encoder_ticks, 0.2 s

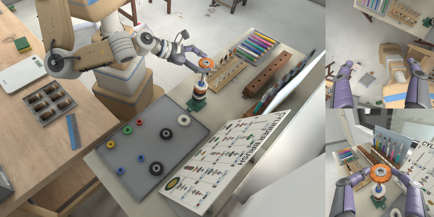R joints 30 46 -25 108 -37 -29 156, 560 -247 266, 82 41 -40, 44 -90 0, 48, tips 0 -31 146, 0 34 146. L joints 148 -1 -146 66 -78 72 -138, 421 213 479, 0 0 -100, 0 -100 0, 126, tips 0 75 146, 0 -74 147. Torso joints 575. Base. Camera 622 -822 804, -20 51 -83, 93 37 1
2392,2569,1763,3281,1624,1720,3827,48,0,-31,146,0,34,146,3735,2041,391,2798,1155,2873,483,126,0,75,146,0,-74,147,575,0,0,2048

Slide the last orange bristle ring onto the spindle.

2391,2569,1762,3265,1624,1748,3812,34,0,-21,144,0,21,143,3735,2041,391,2797,1156,2873,482,126,0,75,146,0,-74,147,575,0,0,2048
